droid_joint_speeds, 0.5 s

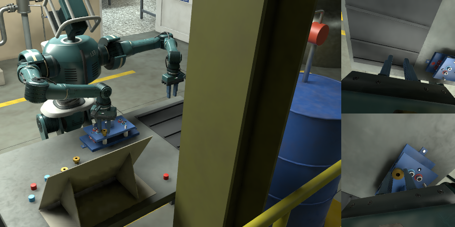R joints 99 18 -106 114 -87 75 -41, 349 -18 87, 0 -1 -100, -71 -71 0, 30. L joints 127 83 -121 118 -83 93 34, 358 382 168, -1 0 -100, -1 -100 0, 30. Torso joints 412. Base. Camera 1639 -743 1041, -65 57 -50, 63 77 6

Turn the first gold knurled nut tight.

[0.05, -0.01, -0.04, 0.00, 0.03, -0.03, 2.21, 0.77, 0.01, 0.00, 0.01, 0.00, 0.01, 0.01, 0.00, 0.73, -0.004, 0.000, 0.000, 0.000]
